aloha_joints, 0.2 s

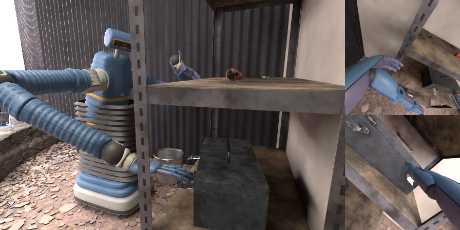R joints -49 98 36 107 -24 -19 116, 746 -585 35, 49 5 -87, 87 9 49, 31, tips 62 121 84, 27 160 111, 4 172 118, -18 163 112. L joints 77 46 -34 142 58 -92 133, 601 92 421, 28 -83 -48, -82 -46 32, 116, tips 15 27 139, 23 -111 142, 6 -111 142, -11 -111 137. Torso joints 123. Camera 1031 -1158 454, -39 90 -20, 92 40 -1
[1.352, 0.805, -0.587, 2.475, 1.005, -1.602, 2.319, 1.00, 0.015, 0.027, 0.139, 0.023, -0.111, 0.142, 0.006, -0.111, 0.142, -0.011, -0.111, 0.137, -0.855, 1.708, 0.622, 1.871, -0.420, -0.331, 2.025, 0.26, 0.062, 0.121, 0.084, 0.027, 0.160, 0.111, 0.004, 0.172, 0.118, -0.018, 0.163, 0.112, 0.123]

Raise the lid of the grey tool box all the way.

[1.355, 0.804, -0.586, 2.475, 1.007, -1.604, 2.319, 1.00, 0.015, 0.027, 0.139, 0.023, -0.111, 0.142, 0.006, -0.111, 0.142, -0.011, -0.111, 0.137, -0.805, 1.713, 0.591, 1.875, -0.369, -0.327, 1.982, 0.26, 0.062, 0.121, 0.084, 0.027, 0.160, 0.111, 0.004, 0.172, 0.118, -0.018, 0.163, 0.112, 0.122]
